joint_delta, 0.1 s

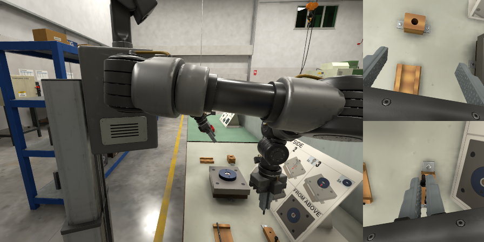R joints 85 31 -110 100 -68 -9 -109, 494 -232 92, 1 0 -100, 100 -5 1, 9. L joints 95 51 -121 118 -33 -30 -61, 550 264 172, 53 -24 -82, -41 -91 1, 98. Torso joints 874. Base. Camera 68 -622 515, 28 93 -23, 96 -29 0

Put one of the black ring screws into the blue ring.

R533438513509472530459492 B500500500
